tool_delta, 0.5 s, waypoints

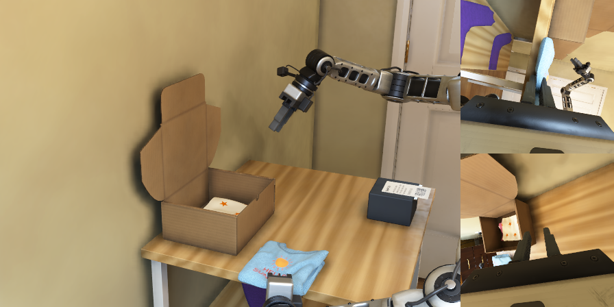R 125 448 1461, -55 83 -8, 39 34 86, 26. L 91 648 993, 3 16 99, 7 -99 16, 9. Base. Camera 652, 0 34 94, 100 0 0

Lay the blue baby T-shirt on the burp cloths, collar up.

R500500500 L499540501527500511501 B500500500
